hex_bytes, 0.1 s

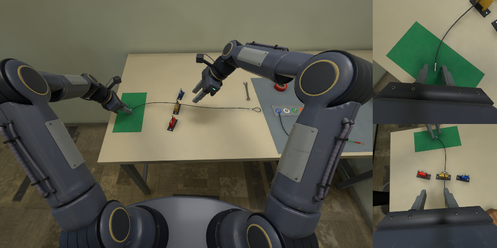R 39 511 505, -54 84 0, 2 1 100, 44. L -284 628 531, 37 89 26, 58 0 -82, 33. Camera 650, 0 82 57, 100 0 0

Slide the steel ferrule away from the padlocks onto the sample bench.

80080080080080080098883183875E800800800B20
